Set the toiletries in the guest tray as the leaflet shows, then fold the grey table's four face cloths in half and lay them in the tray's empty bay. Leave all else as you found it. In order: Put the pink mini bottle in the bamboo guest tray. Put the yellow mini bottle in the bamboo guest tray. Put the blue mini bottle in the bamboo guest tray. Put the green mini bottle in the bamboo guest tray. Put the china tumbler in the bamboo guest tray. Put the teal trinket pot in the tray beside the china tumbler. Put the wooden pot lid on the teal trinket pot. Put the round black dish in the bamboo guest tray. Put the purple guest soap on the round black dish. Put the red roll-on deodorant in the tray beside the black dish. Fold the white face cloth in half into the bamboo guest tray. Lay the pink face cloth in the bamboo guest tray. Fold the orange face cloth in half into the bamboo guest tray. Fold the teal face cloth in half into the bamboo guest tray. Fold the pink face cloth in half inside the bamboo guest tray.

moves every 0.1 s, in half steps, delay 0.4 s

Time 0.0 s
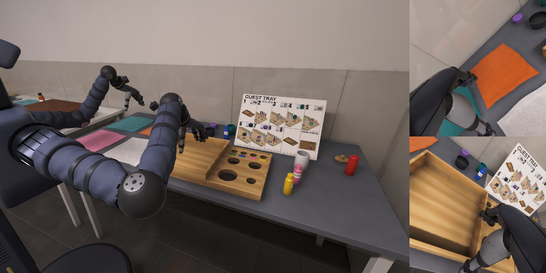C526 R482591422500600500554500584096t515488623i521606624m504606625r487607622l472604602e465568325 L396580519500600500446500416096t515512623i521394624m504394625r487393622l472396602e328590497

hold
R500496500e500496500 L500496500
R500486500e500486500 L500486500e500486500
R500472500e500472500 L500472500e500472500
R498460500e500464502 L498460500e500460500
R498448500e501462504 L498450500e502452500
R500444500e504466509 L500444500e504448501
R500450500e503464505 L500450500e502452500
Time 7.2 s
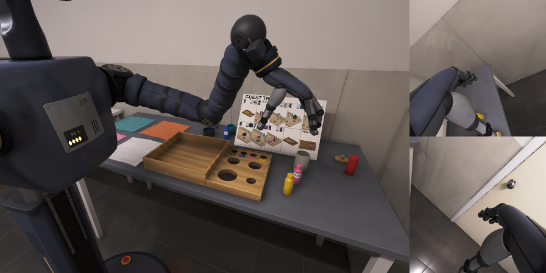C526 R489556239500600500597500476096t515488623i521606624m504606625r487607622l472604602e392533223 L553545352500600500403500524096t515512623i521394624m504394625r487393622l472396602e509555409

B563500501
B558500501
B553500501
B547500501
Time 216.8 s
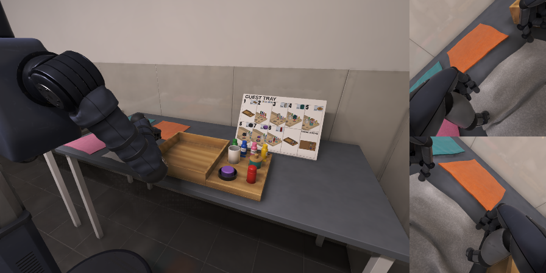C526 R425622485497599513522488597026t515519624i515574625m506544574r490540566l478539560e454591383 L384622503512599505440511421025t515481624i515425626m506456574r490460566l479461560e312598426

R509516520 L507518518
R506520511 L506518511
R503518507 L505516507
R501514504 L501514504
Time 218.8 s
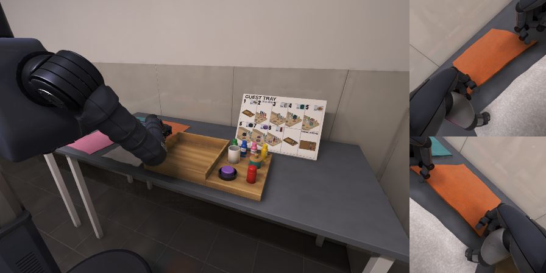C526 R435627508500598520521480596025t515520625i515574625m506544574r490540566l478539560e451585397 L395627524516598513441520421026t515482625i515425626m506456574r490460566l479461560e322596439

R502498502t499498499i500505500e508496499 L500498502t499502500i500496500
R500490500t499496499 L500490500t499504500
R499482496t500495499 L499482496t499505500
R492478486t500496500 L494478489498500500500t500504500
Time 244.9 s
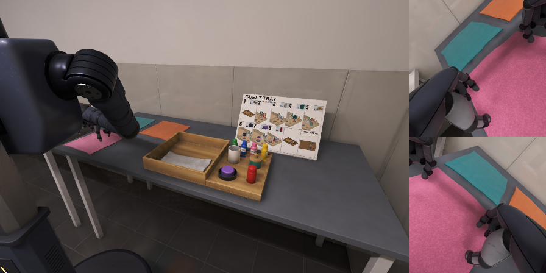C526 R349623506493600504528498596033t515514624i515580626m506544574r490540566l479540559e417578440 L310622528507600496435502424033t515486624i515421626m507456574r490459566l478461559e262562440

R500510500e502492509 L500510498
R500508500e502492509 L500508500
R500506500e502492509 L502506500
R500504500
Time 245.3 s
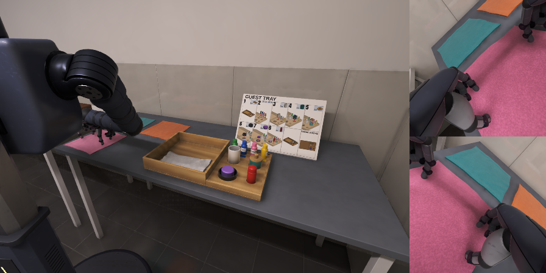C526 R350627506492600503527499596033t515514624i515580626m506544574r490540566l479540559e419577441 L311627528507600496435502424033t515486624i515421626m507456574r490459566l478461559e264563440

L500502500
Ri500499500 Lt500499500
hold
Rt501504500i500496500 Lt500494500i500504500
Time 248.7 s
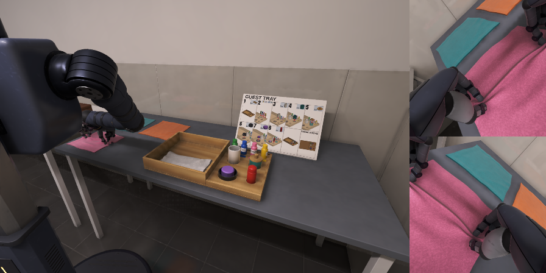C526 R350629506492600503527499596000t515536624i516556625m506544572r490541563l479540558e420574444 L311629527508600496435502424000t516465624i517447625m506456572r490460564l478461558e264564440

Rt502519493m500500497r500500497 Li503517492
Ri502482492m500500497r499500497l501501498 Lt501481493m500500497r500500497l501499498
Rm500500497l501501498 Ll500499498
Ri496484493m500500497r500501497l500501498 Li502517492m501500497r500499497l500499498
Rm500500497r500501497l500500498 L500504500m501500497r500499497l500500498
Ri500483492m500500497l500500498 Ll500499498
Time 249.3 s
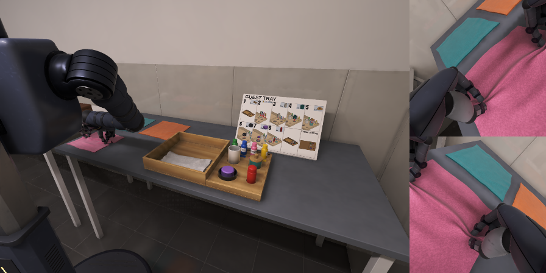C526 R351629506492600503528499596000t518537624i524554625m506544568r490541560l479540555e420574444 L311629527507600496435502424000t516464624i518449625m506456569r490459561l479460555e264564440

Rt502519493i500483492r500501498l500501498 Lt501481493m500500497r500499498l500499498
Rm500501498 Lm500499498
Ri502482492r500501499 Lr500499499
Ri493485493 Lm500499499r499499499
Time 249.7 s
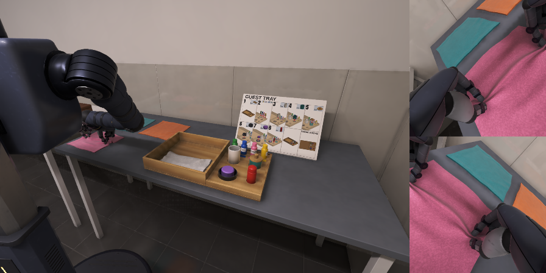C526 R350629506492600503527499596000t516538624i520554625m506544565r490541558l479541553e420574444 L311628527508600496435502424000t516464624i518449625m507456566r490459558l479459553e264564440

Ri492486494
Ri498483492
hold
Rt507519493
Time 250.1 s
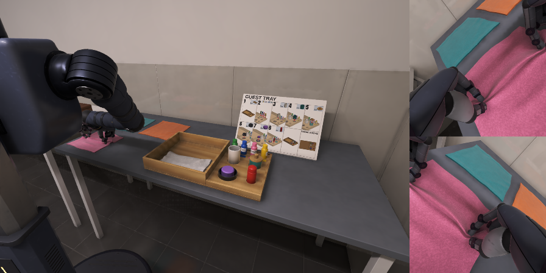C526 R350629506492600503527499596000t516539624i525553625m506545563r490542556l478542551e420574444 L311629527507600496435502424000t516464624i518449625m507455563r490458556l478458551e264564440

hold
hold
R502500500t506518493i501483493 L500500500i502516493
R502494500t506517494i501484493 L500494500t501482494
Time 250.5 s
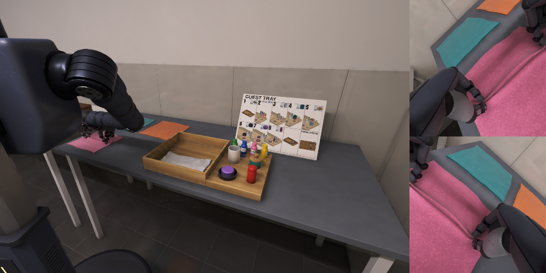C526 R350629506492600503527499596000t511539624i518553625m506545562r490543556l478542551e420574444 L311629527508600496435502424000t516464624i518449625m507455563r489457556l478458551e264564440

R502490500 L500492500
R502488500 L500488500t501483494
R500486500 L500486500
R500482500 L500482500
R500472500 L500472500
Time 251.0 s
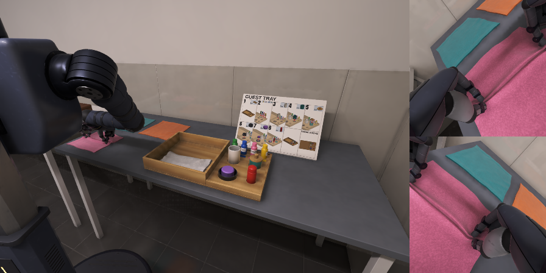C526 R350628506492600503527499596000t511539624i519553625m506545562r490543556l478542551e420574444 L311628527507600496435502424000t516463624i517448625m507455563r489457556l478458551e264564440

R500464500 L500462502
R500458498502500498500 L500456500
R500454498 L500456500
R500454500e503482515 L500454500
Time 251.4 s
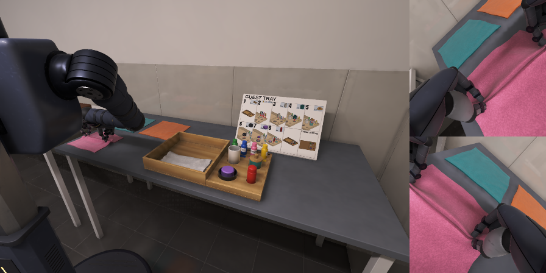C526 R350624506492600503527499596000t511539624i519553625m506545562r490543556l478542551e421573445 L311624527507600496435502424000t516463624i517448625m507455563r489457556l478458551e262562439

R500456500 L500454498500500498500
R500456500500500498500 L500454500
R500454500i500485493 L500456498t500499501i499499501m499502512r501502510l501503508e486478501
R498454500 L504454499t500498501i499498501
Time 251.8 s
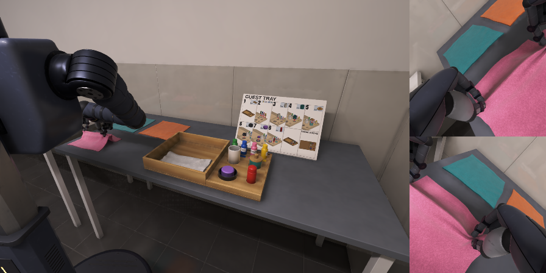C526 R350613506493600504527498596000t511539624i519553625m506545562r490543556l478542551e422570447 L311613527507600496435502424000t515461623i518451624m507455563r489457556l478458551e260559440

R502454500502500500500 L502454498502498500500t500497501
R506452499504498499500i503485494 L505452495502496498500t500498500i500501500
R509464498 L505464495t501495498i501505498m500500499r500500499l500499499
R504482499500498500500 L503484496i501506498m500500497r500500497l500499498
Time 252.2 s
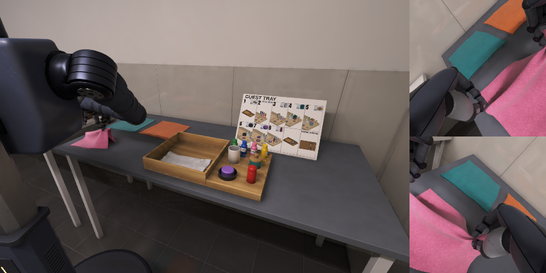C526 R350605506493600504528498596000t509539624i516553625m506545562r490543556l478542551e422567450 L311604527508600497435503424000t515461624i517449625m506457571r490460563l479461557e257555440

L502498498500500500500t501494498i501506498l500500498
Lt501495499m501500497r499500497l500500498
Ri502485493 Lm501500497l500499498
Lr500499498
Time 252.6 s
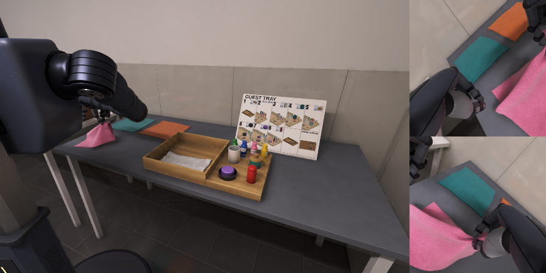C526 R351597506494600506526496596000t510539624i518553625m506545562r490543556l478542551e423565451 L312597526509600498437504423000t515460624i517449625m506457573r491459564l479461558e255552439

Li501504498m500499498r500499499
Li501504499
hold
hold
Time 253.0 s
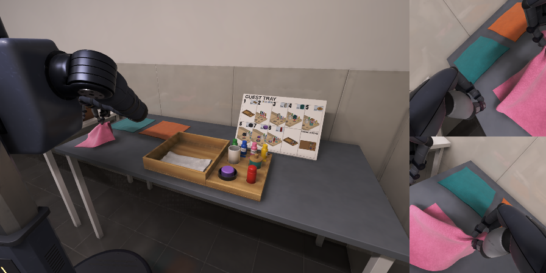C526 R351597506493600506526496596000t512539624i520553625m506545562r490543556l478542551e423565451 L312597527509600498437504422000t515460625i517449625m507457569r490459561l478460556e255552439

L500498500
hold
Lt500496498
hold
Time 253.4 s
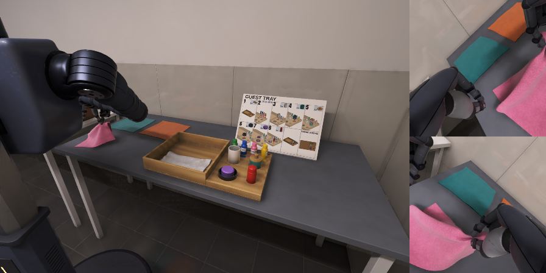C526 R351597506493600506526496596000t513539624i521553625m506545562r490543556l478542551e423565451 L312598527509600498437504423000t515460625i517449626m507456568r490459561l478460555e255552439

L500502500t500498498i500501499
L502508500496498497500t500507500i499491501m500501502r500500502l500501501
L502512498495498495500t500518500i498478501m500501505r500502503l501501503
L502516498493498493500t500521500i498473501m500500505r500502504l501501504
L502516500493498493500i498476500m500500504r500501503
L502516500493498493500i499489499
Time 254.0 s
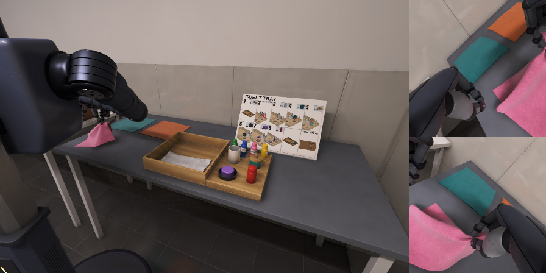C526 R351597506493600506526496596000t513539624i521553625m506545562r490543556l478542551e423565451 L312598527509600498437504422000t514462624i517450625m507456568r490459561l478460555e255553439

L502518500493498493500i500497499r500499501
L504518501493496493500i500501499
L504518501493496493500
L502518498493498493500t501499500i500501499
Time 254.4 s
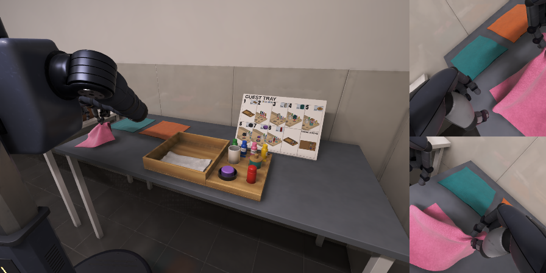C526 R351597506493600506526496596000t513539624i521553625m506545562r490543556l478542551e423565451 L312601526515599493439503421028t514482624i515422627m507457574r490460565l479461559e257554440

L502518498491498492500
L504516501491498492500i500501500
L504516501493498493500
L502518500493498493500
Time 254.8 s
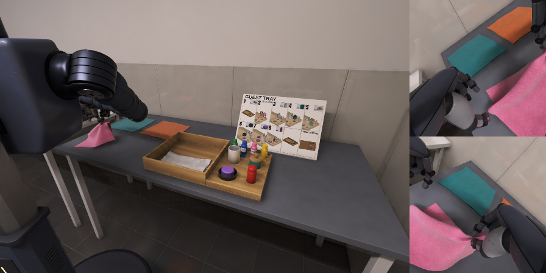C526 R351597506493600506526496596000t513539624i521553625m506545562r490543556l478542551e423565451 L313605526520597488441503420029t514484624i515423626m507457574r490460566l479461559e259556440

L502520498493496493500
R500498500 L504520499493496493500
L504522499495498495500
L507522497496500497500
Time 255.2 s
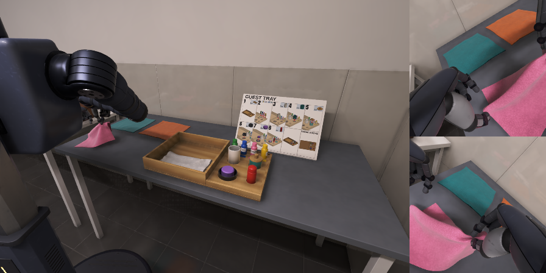C526 R351597506493600506526496596000t513539624i521553625m506545562r490543556l478542551e423565451 L314609526526595483442501419027t515483624i515424625m507457574r490460566l479461559e261558441

L509522496498500498500
L507522495
L507522495
L507522493
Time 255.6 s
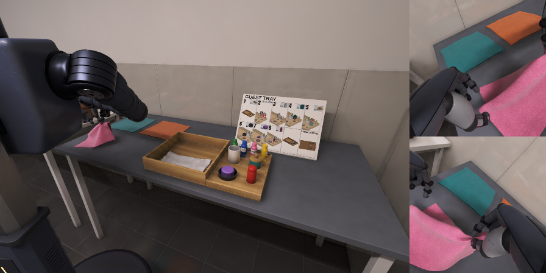C526 R351597506493600506526496596000t513539624i521553625m506545562r490543556l478542551e423565451 L315614526530593479443500418027t515483624i515424626m507457574r490460566l479461559e263561442

L507522493
L507522495
L507522495
L507520495
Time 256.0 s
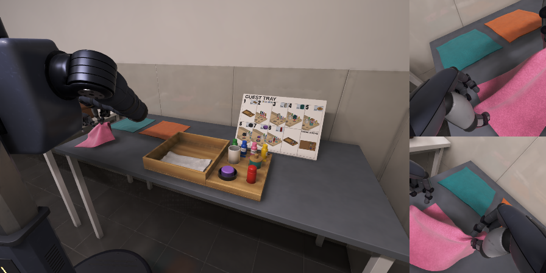C526 R351597506493600506526496596000t513539624i521553625m506545562r490543556l478542551e423565451 L317618525531593479443500418027t515483624i515424626m507457574r490460566l479461559e265563441

L505514497
L502506498
hold
hold
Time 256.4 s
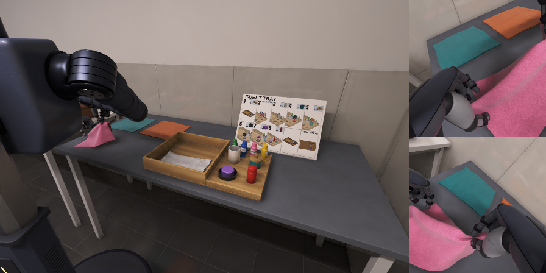C526 R351597506493600506526496596000t513539624i521553625m506545562r490543556l478542551e423565451 L318623524531593479443500418027t515483624i515424626m507457574r490460566l479461559e266565440

L502500498t500496500i500506500
L502502498
Lt500496500i500506500
Lt500496500i500506500
Li500506500
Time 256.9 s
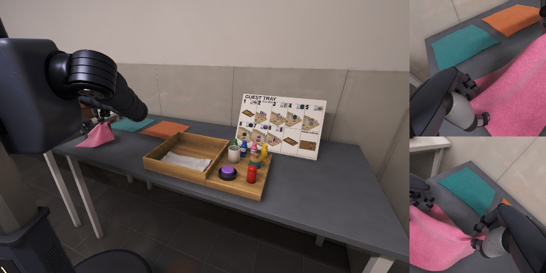C526 R351597506493600506526496596000t513539624i521553625m506545562r490543556l478542551e423565451 L319624523531593479443500418027t515483624i515424626m507457574r490460566l479461559e266565440

Lt500497500i500506500
Lt500497500i501506500
Lt500496500i501506500
Lt500496500i501506500
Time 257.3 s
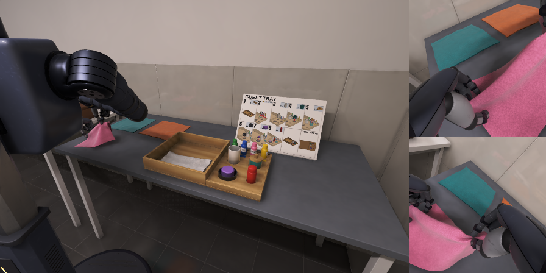C526 R351597506493600506526496596000t513539624i521553625m506545562r490543556l478542551e423565451 L319624523531593479443500418019t515478624i515432626m507457574r490460566l479461559e266565440

Lt499496500i500506500
Lt499496500i500506500
Lt500496500i501506500
Lt500496500i501506499
